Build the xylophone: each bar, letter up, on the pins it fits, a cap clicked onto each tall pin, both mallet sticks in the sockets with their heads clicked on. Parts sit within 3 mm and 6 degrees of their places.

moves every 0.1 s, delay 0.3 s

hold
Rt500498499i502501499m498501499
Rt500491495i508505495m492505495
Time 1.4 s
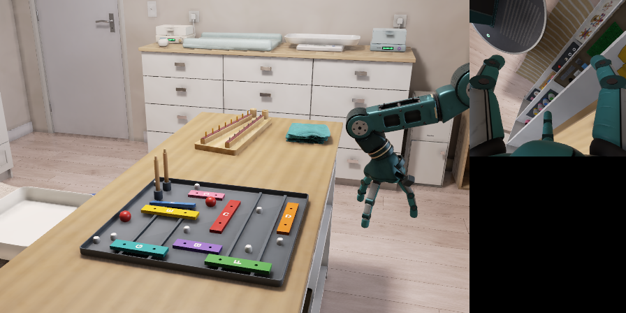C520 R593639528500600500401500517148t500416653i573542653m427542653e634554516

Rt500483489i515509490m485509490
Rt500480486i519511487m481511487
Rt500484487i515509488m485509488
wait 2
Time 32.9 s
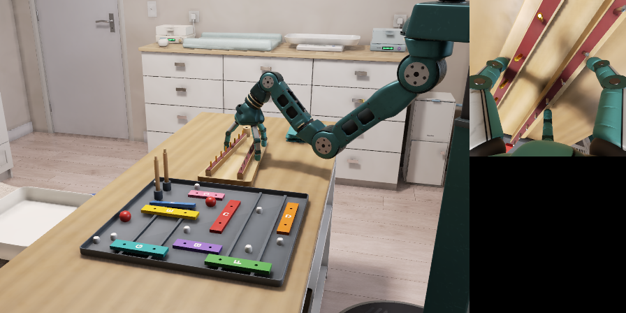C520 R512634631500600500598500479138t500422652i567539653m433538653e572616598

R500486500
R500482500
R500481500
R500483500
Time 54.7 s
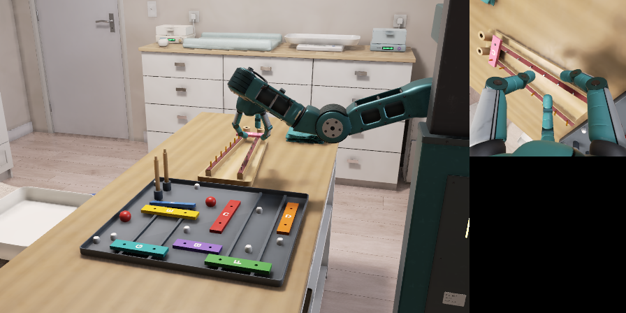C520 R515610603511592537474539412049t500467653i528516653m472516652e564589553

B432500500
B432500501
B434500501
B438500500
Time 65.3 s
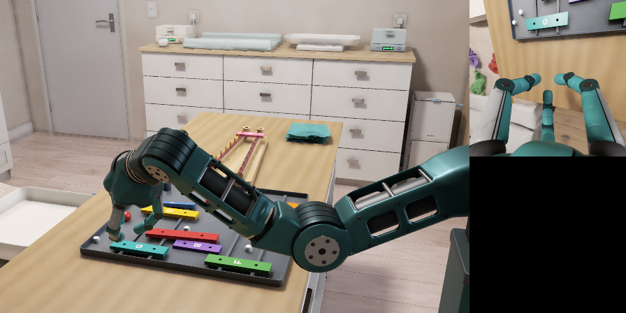C520 R450604446475592531557540428031t500475653i521512652m479512653e531592416

R518496513501529501500
R533497514501532500500
R542498514501534500500
R540499513500533502500
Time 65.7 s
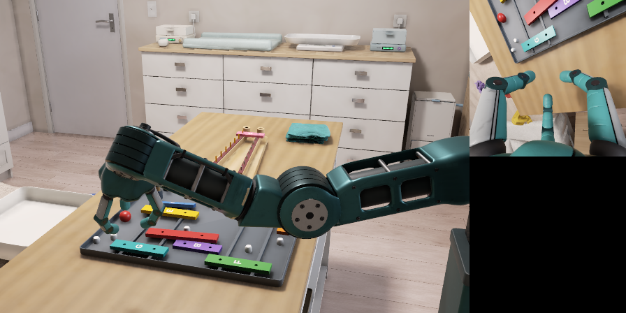C520 R450602451488591539527541413048t500467653i528516652m472516653e525575415

R517504510498527512500
R492508507497520522500
R479509506497518528500
R477509506496518529500
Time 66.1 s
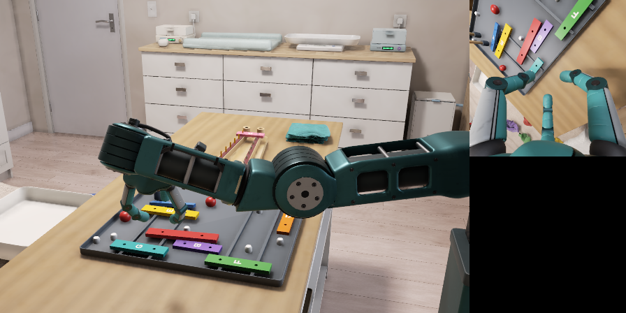C520 R466601456506591541482542411048t500467653i528516652m472516653e524570417

R478509507494518529500
R480510508492519528500
R482510510490521526500
R485511510488522524500
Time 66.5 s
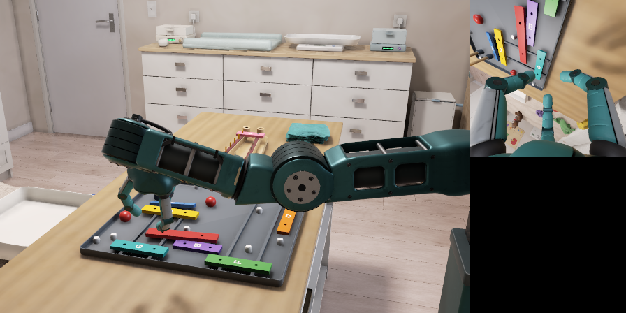C520 R459604459483591539444523420048t500467653i528516652m472516653e524569421

R489512511485522521500
R492514512483523519500
R496514513481523517500
R499515512479523515500
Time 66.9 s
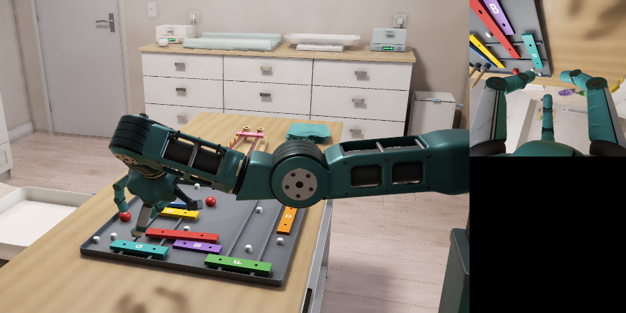C520 R451609463460584536420487441048t500467653i528516652m472516653e525570426

R501515512478523513500
R503514511477523511500
R504512511476523509500
R505510510475523508500
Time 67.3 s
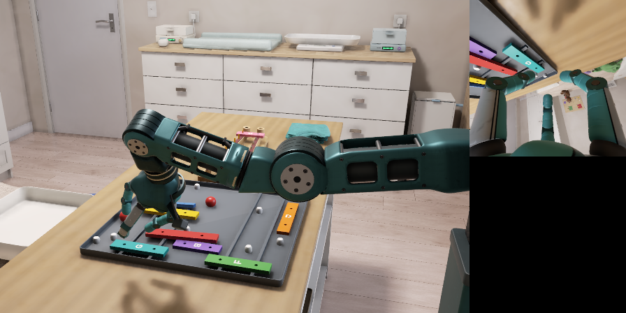C520 R448615468449581529414454479048t500467653i528516652m472516653e526572435

R507507509474523506500
R509506508474522505500
R509502506475522504500
R510501505474522502500
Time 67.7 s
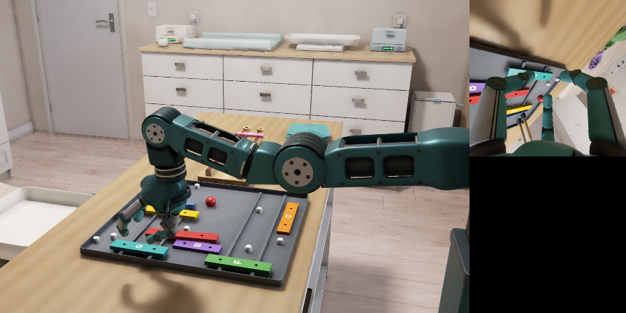C520 R450621472446582519423442528048t500467653i528516652m472516653e529573445

R510498504474523500500
R511497502474523498500
R513496500474522495500
R515496498475521492500
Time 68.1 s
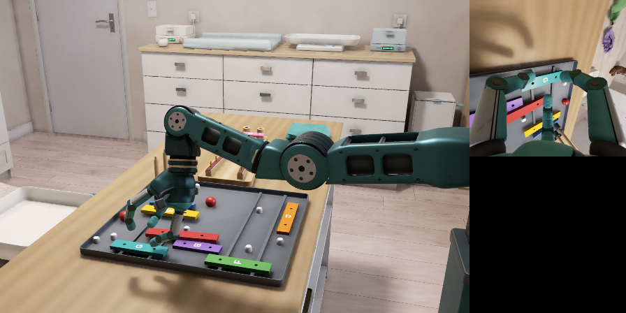C520 R454622475445583506443458571048t500467653i528516652m472516653e534575455

R516495495475521489500
R518495493476520486500
R519494492477519483500
R520494490478518481500
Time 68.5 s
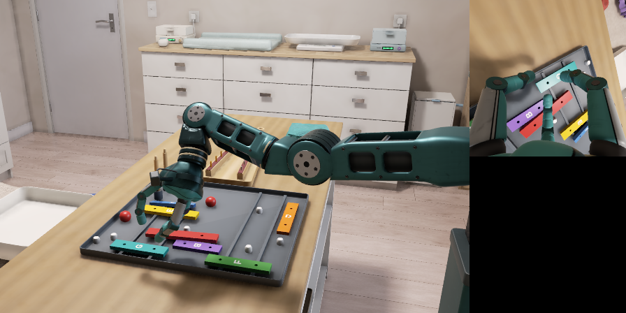C520 R459621475451587491470493595048t500467653i528516652m472516653e538577462

R521493488479517479500
R519494490480517479500
R507496500484520483500
R492500512489525489500
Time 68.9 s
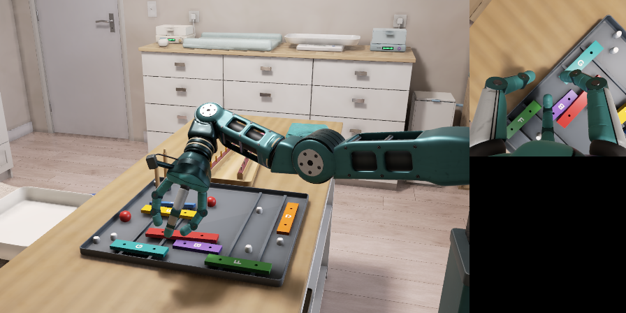C520 R468618471467590472502530595048t500467653i528516652m472516653e541578466

R478504524494530496500
R469507531498533500500
R466508536500535501500
R467509537501535501500
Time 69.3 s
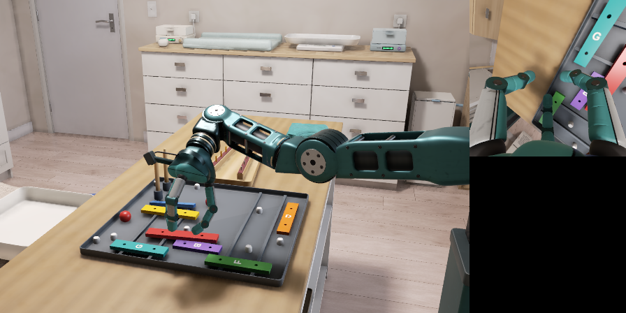C520 R471617470478588458539547579048t500467653i528516652m472516653e543579468

R469509535501535501500
R473510531501535501500
R483511524501535501500
R493510517502534501500
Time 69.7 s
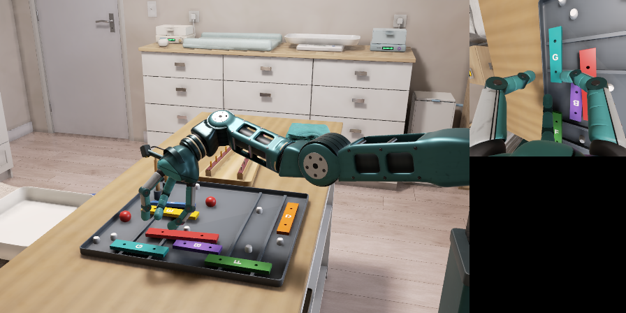C520 R457620485460587472573549549048t500467653i528516652m472516653e544581469

R498509511502530501500
R499508508501524501500
R500508507501515501500
R500507505501507501500
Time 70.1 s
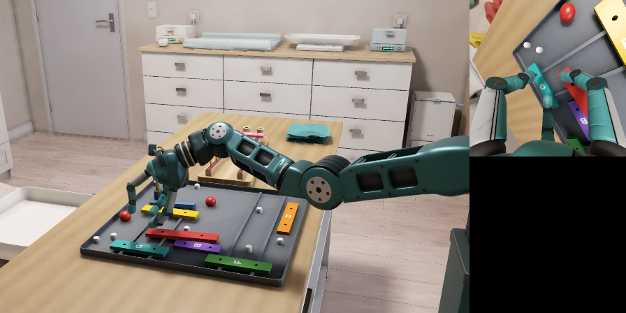C520 R449624496452587495587549507048t500467653i528516652m472516653e546593463

R500505503501503500500
R500502502
hold
hold
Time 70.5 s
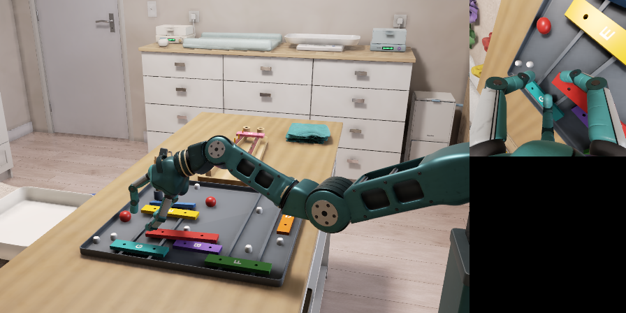C520 R449628500450587507585550486048t500467653i528516652m472516653e547600458

R500500500
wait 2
R500501500
R501503501498501500500
R501506501497501501500
R501509502496501501500
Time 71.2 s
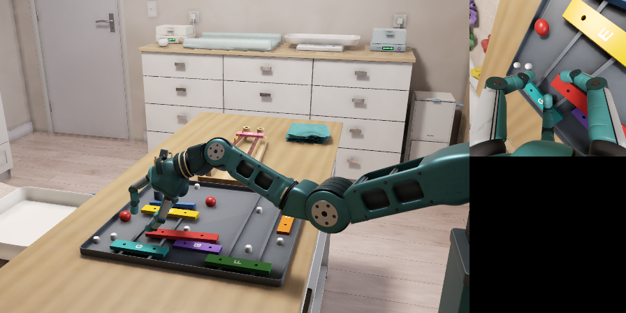C520 R449628500451587508586550486048t500467653i528516652m472516653e547600458

R501511501496500501500
R501510501497500501500
R501511500t500504500i498499500m503498500
R500509500t500509500i493496500m508495500
